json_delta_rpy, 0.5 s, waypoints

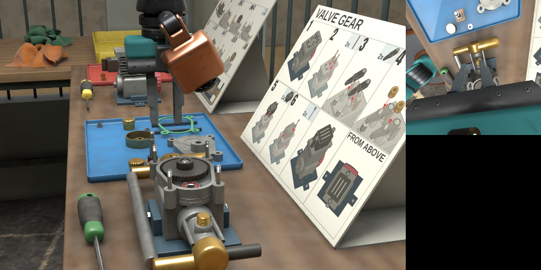R 488 144 129, 0 0 -100, 100 0 0, 24. Camera 395 -604 373, 18 92 -35, 98 -20 0

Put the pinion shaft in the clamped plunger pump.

{"arm": {"position": {"x": -13.0, "y": 97.1, "z": -28.4}, "rotation": {"roll": 0.2, "pitch": 0.3, "yaw": 0.1}}}
